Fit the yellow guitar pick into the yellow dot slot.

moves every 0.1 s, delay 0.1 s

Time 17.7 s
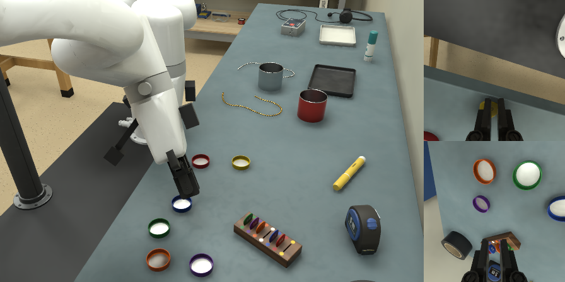C536 R489614371534585460496544590014e397527324 L475636445500600499497501600007e440550543

hold
hold
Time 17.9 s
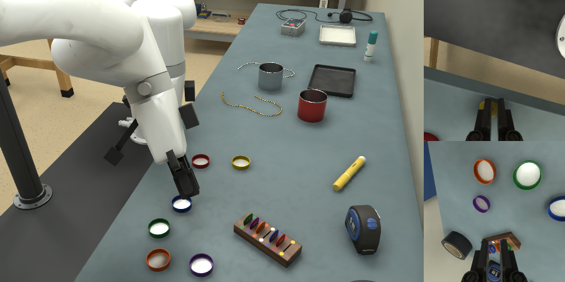C536 R489614371534585460496544590014e397527324 L475636445500600500498500600007e440550543

hold
L497503502
L495503502
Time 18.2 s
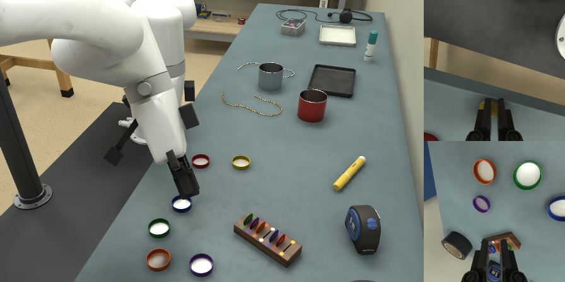C536 R489614371534585460496544590014e397527324 L475636445500600500498500600007e440550543

L493503502
L493503502
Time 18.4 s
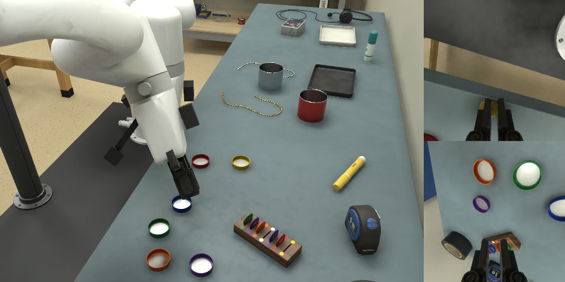C536 R489614371534585460496544590014e397527324 L475636445500600500498500600007e440551544

L493503503
L494503503
